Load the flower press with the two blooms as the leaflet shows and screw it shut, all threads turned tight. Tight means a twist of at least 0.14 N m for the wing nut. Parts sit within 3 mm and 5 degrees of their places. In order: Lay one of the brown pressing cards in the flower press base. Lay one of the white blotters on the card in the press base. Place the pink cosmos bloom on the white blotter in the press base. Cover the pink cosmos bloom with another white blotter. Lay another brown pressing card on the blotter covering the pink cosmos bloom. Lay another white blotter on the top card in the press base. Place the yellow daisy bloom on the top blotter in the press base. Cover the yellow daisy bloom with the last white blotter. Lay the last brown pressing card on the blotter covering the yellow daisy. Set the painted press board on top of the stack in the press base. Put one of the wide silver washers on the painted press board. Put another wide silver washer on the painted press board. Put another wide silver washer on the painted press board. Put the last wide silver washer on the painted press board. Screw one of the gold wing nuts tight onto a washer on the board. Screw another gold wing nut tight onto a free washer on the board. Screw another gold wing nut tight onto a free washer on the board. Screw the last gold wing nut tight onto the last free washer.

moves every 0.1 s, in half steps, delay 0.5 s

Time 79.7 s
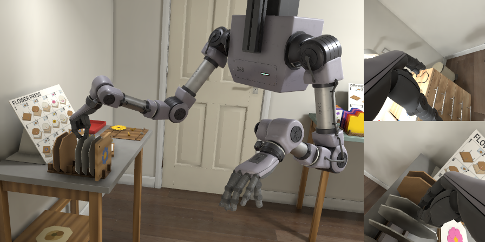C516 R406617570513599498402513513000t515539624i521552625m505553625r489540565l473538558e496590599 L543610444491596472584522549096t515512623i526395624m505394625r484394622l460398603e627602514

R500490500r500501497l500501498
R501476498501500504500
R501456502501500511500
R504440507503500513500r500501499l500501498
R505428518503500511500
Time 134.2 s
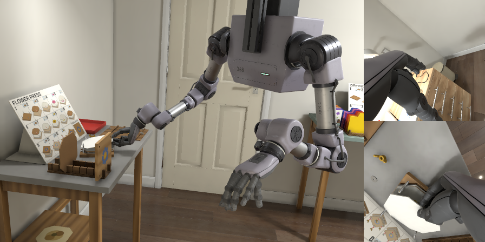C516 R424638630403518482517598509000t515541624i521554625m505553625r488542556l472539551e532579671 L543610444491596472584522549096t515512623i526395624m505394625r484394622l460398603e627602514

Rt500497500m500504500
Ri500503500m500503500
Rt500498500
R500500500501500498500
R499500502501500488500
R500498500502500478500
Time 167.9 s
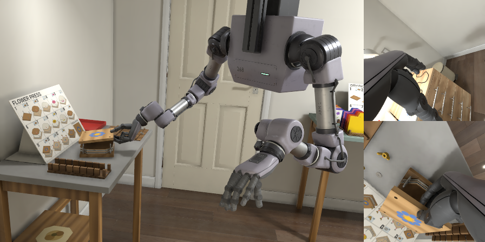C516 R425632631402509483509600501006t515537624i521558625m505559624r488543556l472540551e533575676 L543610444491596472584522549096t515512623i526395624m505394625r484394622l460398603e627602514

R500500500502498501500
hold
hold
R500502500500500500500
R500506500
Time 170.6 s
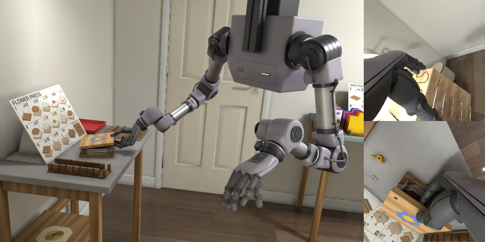C516 R425638631402509482509600502011t515534624i522561625m505558623r488543556l472540551e535579672 L543610444491596472584522549096t515512623i526395624m505394625r484394622l460398603e627602514

R496492501503502480500t500501500m500514504
R496492501505502474500
R498492499504502472500m500511503
R498492499504502472500m500509503
R498494499506500473500
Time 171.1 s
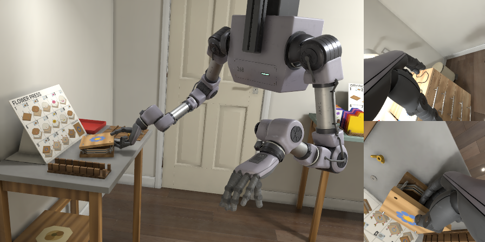C516 R425637631402511482511599502021t515528624i522564625m505563623r489540564l473538558e535579672 L543610444491596472585522549096t515512623i526395624m505394625r484394622l460398603e627602514

R498498499505500474500m500504502
R500500500505500476500m500502501
R500502500504500478500m500501500
R500502500503500480500m500499500
R500504500502500486500m500498499
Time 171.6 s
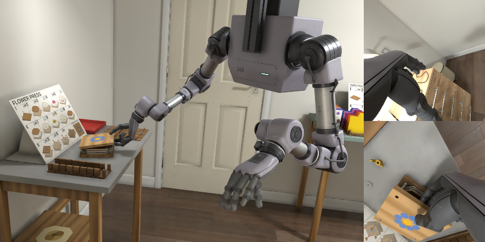C516 R425636631407533484533594505025t515529624i522566626m505572626r489540566l473538559e526572677 L543610444491596472584522549096t515512623i526395624m505394625r484394622l460398603e627602514

R500504500501500490500m500496499
R504504501500500492500m500494499
R504504501502500494500m500494499
R506504502i500499499
R506504500
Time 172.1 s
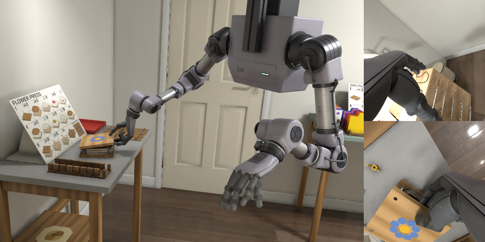C516 R425637631415551485550586508025t515529624i522565626m505573627r489540566l473538559e518569677 L543610444491596472584522549096t515512623i526395624m505394625r484394622l460398603e627602514

R508502500
R510502501
R510502503m500498499
R508502502
hold
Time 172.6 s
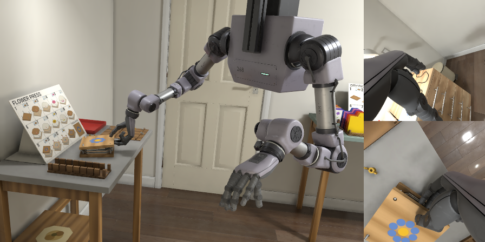C516 R426638631418555486555583509022t515529624i522566626m505566626r489540566l473538559e516569676 L543610444491596472584522549096t515512623i526395624m505394625r484394622l460398603e627602514

hold
hold
R503488503
R506476502
R508466502
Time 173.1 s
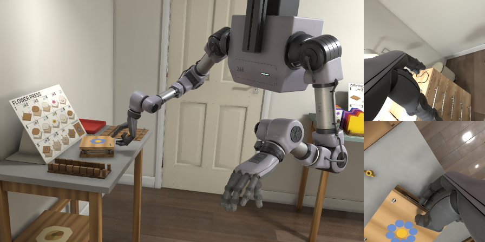C516 R429638631418555486555583509021t515529624i522565625m505565625r489540566l473538559e517568677 L543610444491596472584522549096t515512623i526395624m505394625r484394622l460398603e627602514

R507462504
R504462507
R506472500
R506486493
R506498493e474466495
Re487484496
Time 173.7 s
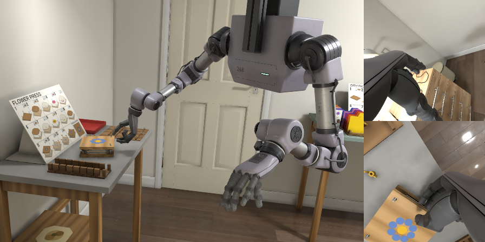C516 R430634632418555486555583509021t515529624i522565625m505564625r489540566l473538559e514560681 L543610444491596472584522549096t515512623i526395624m505394625r484394622l460398603e627602514

hold
hold
hold
hold
Rt500499500i500502501
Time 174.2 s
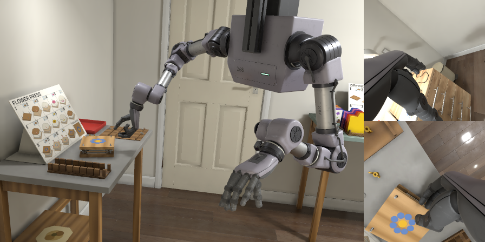C516 R431629631418555486555583509021t515529624i522565625m505564625r489540566l473538559e501537684 L543610444491596472585522549096t515512623i526395624m505394625r484394622l460398603e627602514

Rt499490502i501512503m500494496
Rt499476502i502526503m500482477
Rt500465499i503531500m500479461
Rt501470498i503528497m500487462
Rt501479496m500496474
Rm500499489
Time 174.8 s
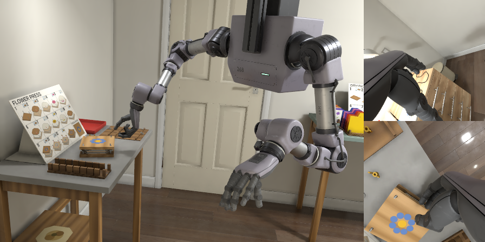C516 R431629631418555486555583509021t515529624i522565625m505564625r489540566l473538559e500536684 L543610444491596472584522549096t515512623i526395624m505394625r484394622l460398603e627602514

Rt500497499m500499494
Rm500500496
Rm500501497
hold
hold
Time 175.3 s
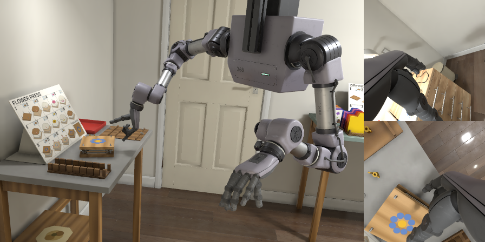C516 R431629631418555486555583509067t515491624i526602625m505543582r489540566l473538559e500536684 L543610444491596472584522549096t515512623i526395624m505394625r484394622l460398603e627602514

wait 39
R494510523498514493500t500507501i500495501
R488520549496532486500t500510501i499492501
R485524567492544483500t500513501i499489501
R488528571490550483500t500511498i499490500e497500497
R493530575489556480500t500511493i499490495e501506498
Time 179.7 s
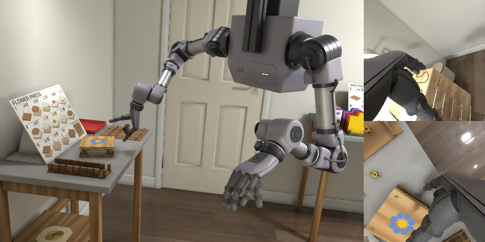C516 R431629631418555486555583509071t515488623i526604625m505543574r489540566l473538559e500536684 L543610444491596472584522549096t515512623i526395624m505394625r484394622l460398603e627602514

R496528574487562480500t500511488i499489490
R499524568483568481500t500511486i499490486
R500524566481572480500t500510490i500491488
R501518556476572481500t500510495i499491493
R503514549474576480500t500503498i500496497
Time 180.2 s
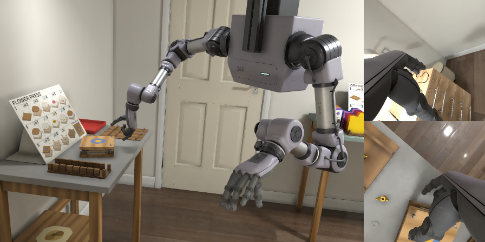C516 R429635647425565508564576484049t515503624i525591626m505543574r489540566l473538559e498535684 L543610444491596472585522549096t515512623i526395624m505394625r484394622l460398603e627602514

R499506539471578484500t500504500i500497500
R498504529469576485500t500502500i500499500
R493498519468574487500t500505499i500495499m500500499
R489496511464574488500t500499500i500499500m500500499
R482490505465568490500t499500500i500499500m500500499
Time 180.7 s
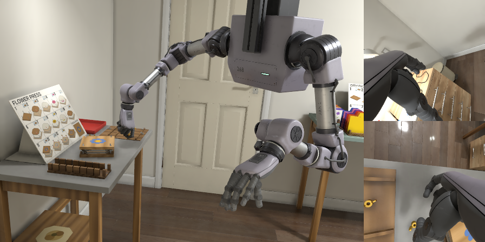C516 R430641664452581534550557435025t516520609i523575610m505543574r489540566l473538559e498538683 L543610444491596472585522549096t515512623i526395624m505394625r484394622l460398603e627602514

R477484502465564492500t500505499i499494498m500500498r500500499l500500499
R473480499466560495500t500499500i500499500m500500501r500500501l500500501
R471478498468554497500t501502499i500497499m500500501r500500501l500500501
R471478498469546498500t500498501i500502502r500500501l500500501
R475480499475536499500i500501501
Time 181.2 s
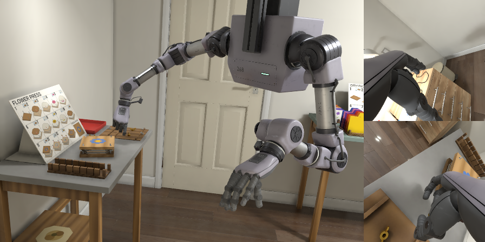C516 R429642670487595529499529404020t516522608i523571609m505543574r489540566l473538559e497539682 L543610444491596472584522549096t515512623i526395624m505394625r484394622l460398603e627602514

R486488498486522498500
hold
R498500499
hold
hold
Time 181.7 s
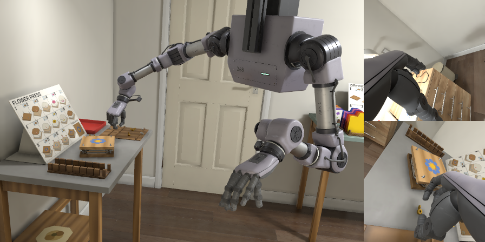C516 R423637669499600506456505410017t516524608i523568609m505543574r489540566l473538560e496540681 L543610444491596472584522549096t515512623i526395624m505394625r484394622l460398603e627602514

B500499501
B501491508
B502475520
B503459533
B504451540
B504450542
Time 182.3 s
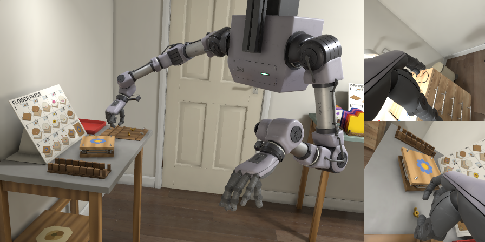C516 R421636668500600500448500415019t516523609i523570610m505543574r489540566l473538560e496540681 L543610444491596472584522549096t515512623i526395624m505394625r484394622l460398603e627602514

B503458535
B502474521
hold
hold
hold
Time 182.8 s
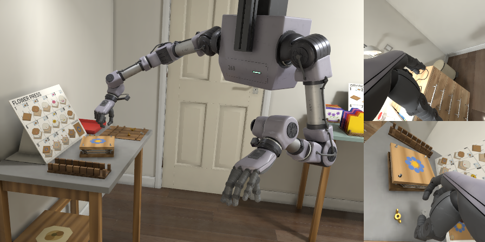C516 R408636667500600500453500412019t516523609i523570610m505543574r489540566l473538560e478540684 L544610451493596472581522554096t515512623i526395624m505394625r484394622l460398603e622602528

hold
hold
R500500500
hold
hold
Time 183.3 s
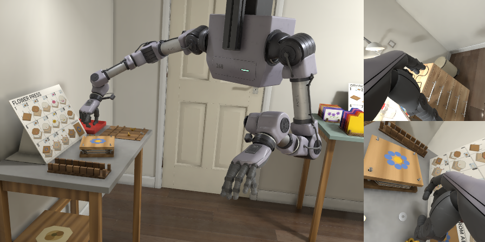C516 R391636663500600500461500408019t516523609i523570610m505544574r489540566l473538560e463540686 L545610459495596471576522561096t515512623i526395624m505394625r484394622l460398603e617602541

R501498502500504500500
R501500504502510499500
R502514507502518499500
R503532505500524500500
R503546503500526500500
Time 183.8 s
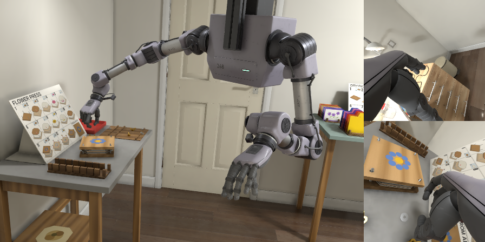C516 R392636663500600500461500408019t516523609i523570610m505544574r489540566l473538560e463540686 L545610459495596471576522561096t515512623i526395624m505394625r484394622l460398603e617602540

R502548501500524500500
R499544498499518502500
R499538498499512502500
R501522498
hold
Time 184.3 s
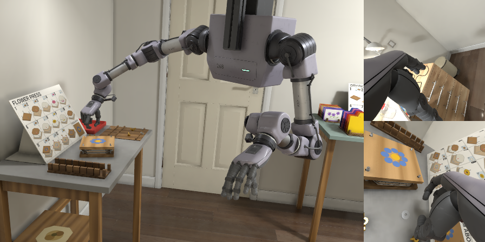C516 R392639664501600500450501413019t516523609i523570610m505544574r489540566l473538560e464539687 L545610459495596471576522561096t515512623i526395624m505394625r484394622l460398603e617602540

hold
hold
R503514497
R507526496
R510534494
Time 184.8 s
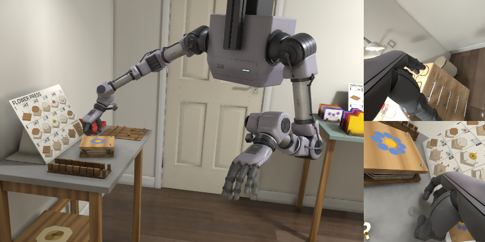C516 R392649664501600500439500421019t516523609i523570610m505544574r489540566l473538560e468551686 L545610459495596471576522561096t515512623i526395624m505394625r484394622l460398603e617602540

R507534498
R502524499
hold
hold
hold
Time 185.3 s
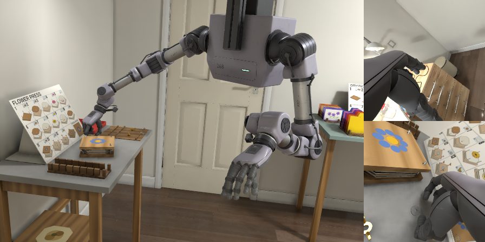C516 R393651663500600500439500421019t516523609i523570610m505544574r489540566l473538560e469553685 L545610459495596471576522561096t515512623i526395624m505394625r484394622l460398603e617602540

Rt500504500i500497500
Rt500505500i500495500
hold
Ri500496500
Ri500496501
Ri500496501
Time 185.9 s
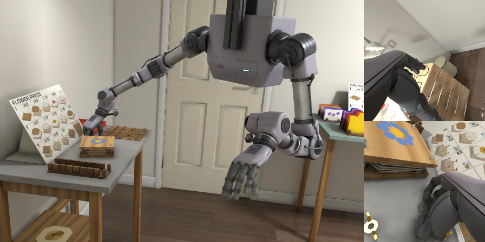C516 R393656663500600500439500421018t516523608i523569609m505544574r489540566l473538560e471558683 L545610459495596471576522561096t515512623i526395624m505394625r484394622l460398603e617602540

Rt500502501i500496501
Rt500503500i500495500
Rt500504500i500495500
Rt499500500i500499500
Rt500503499i500497498m500500498r500500498l500500498
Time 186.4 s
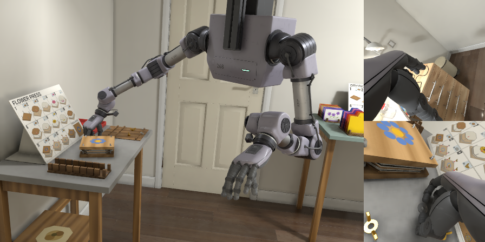C516 R393656663500600500439500421011t516528608i522563609m505544574r489540566l473538560e471559683 L545610459495596471576522561096t515512623i526395624m505394625r484394622l460398603e617602540

Rt500504498m500500497r500500497
Rt501505499i500495498m500500497l500500497
Rm500500497r500500497
Rm500500497r500500497l500500498
Rm500500497l500500498
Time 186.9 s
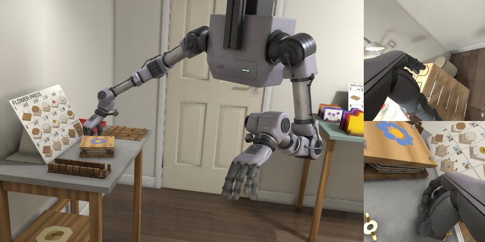C516 R393655663500600500439500421008t516529608i522560610m505544574r489540566l473538560e471558683 L545610459495596471576522561096t515512623i526395624m505394625r484394622l460398603e617602540

Rm500500497r500500497l500500498
R504492499499496502500
R510474494499488502500m500500497r500501498l500501498
R518456486500472500500
R527446477502454499500
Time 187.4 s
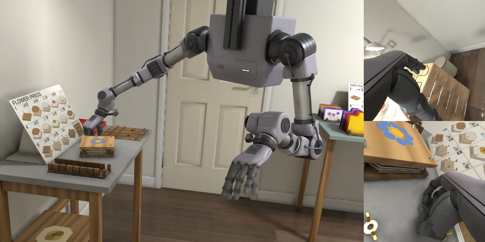C516 R393656663500600500439500421008t516529608i522560610m505544570r489540562l473538556e471558683 L545610459495596471576522561096t515512623i526395624m505394625r484394622l460398603e617602540

R536446469501440498500t501505498m500501499r500501499l500501499
R544452462498432499500
R548454462498424499500
R551458460501422498500
R549456460501422498500
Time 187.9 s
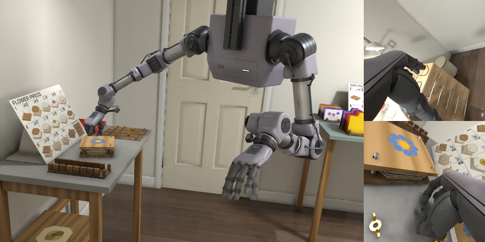C516 R396649661500600500450500413008t515529609i522559610m505544565r488541559l473538553e469552686 L545610459495596471576522561096t515512623i526395624m505394625r484394622l460398603e617602540

R549458460501424498500
R545466465501430498500
R540478468499436498500
R529494477499452498500
R521512485501470498500
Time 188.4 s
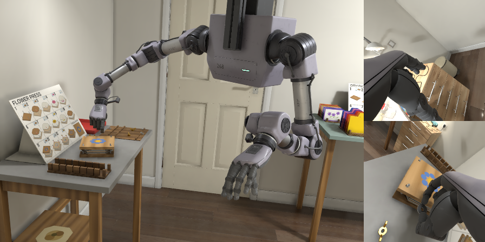C516 R408638651499600501511501401008t515529609i522559610m505545565r488542558l472539553e463539686 L545610459495596471576522561096t515512623i526395624m505394625r484394622l460398603e617602540

R510518493500486500500
R503512497
hold
hold
hold
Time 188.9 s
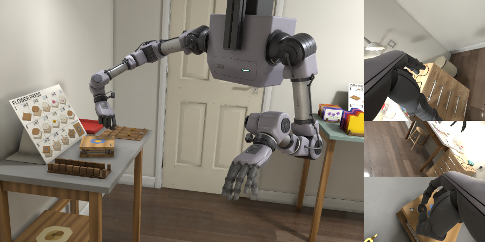C516 R417632643500600500561500421008t515529609i522559610m505545565r488542558l472539553e462539685 L545610459495596471576522561096t515512623i526395624m505394625r484394622l460398603e617602540

R504510501
R508520502
R510526503
R508524502
R504520501
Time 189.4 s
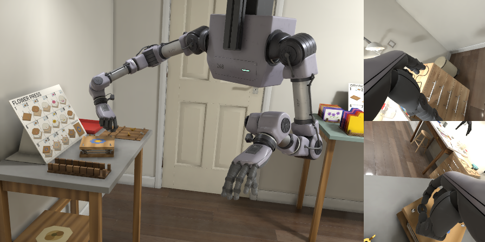C516 R418634643499600500564500423008t515529609i522559610m505545565r488542558l472539553e464544685 L545610459495596471576522561096t515512623i526395624m505394625r484394622l460398603e617602540

R502516501
R500514500
R500512500t501504498i500497499
Rt500501500i500499500
Rt500499500i500501500
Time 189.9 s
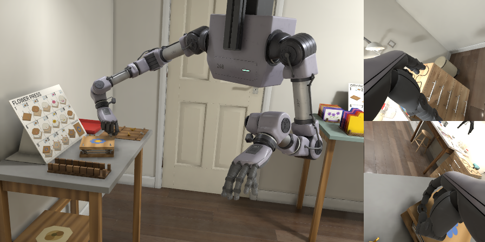C516 R420639643500600500563500423008t515529609i522559610m505545565r488542558l472539553e466549684 L545610459495596471576522561096t515512623i526395624m505394625r484394622l460398603e617602540

hold
Rt500498500i500502500
Rt500498500
Rt500496500i500503500
Rt500493501i501508500m500499503r500499502l500499502
